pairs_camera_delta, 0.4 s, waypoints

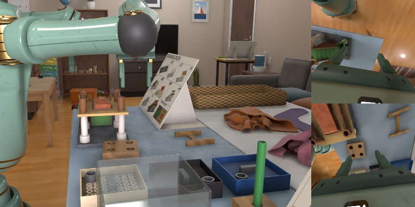R -60 -63 981, 0 98 21, 98 -4 20, 69. L -355 -153 1384, 0 98 22, -19 -21 96, 90. Base. Camera 360, 0 -98 -21

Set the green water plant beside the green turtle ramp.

R: position x=+13 y=-1 z=-50 rotation rx=-0.2 ry=+0.0 rz=+0.1 grip=+21 | L: position x=+0 y=+0 z=+0 | base forward=+0 left=+0 turn_left=+0.0
